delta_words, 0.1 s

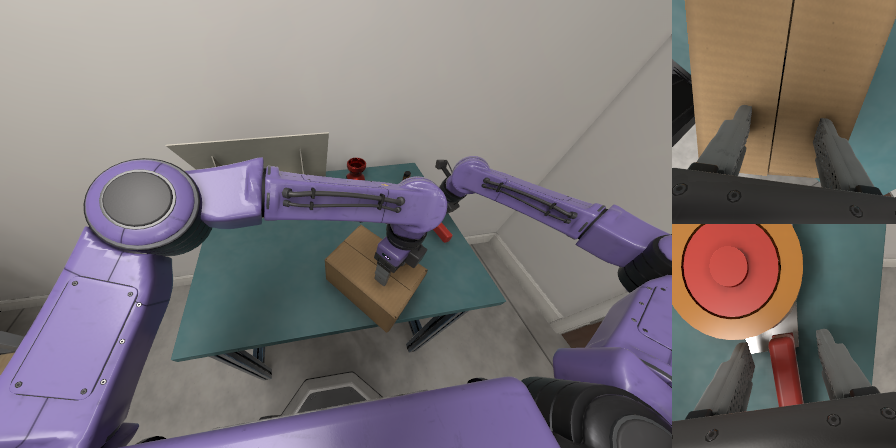R 300 532 504, -12 94 32, 93 -1 36, 60. L 125 456 251, 0 100 0, 71 0 71, 60. Base. Head -8 50. Camera 572, 0 76 64, 100 0 0

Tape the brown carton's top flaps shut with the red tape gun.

R down 22 away 1 tipaway 0 L down 6 tipaway 0 B500500500
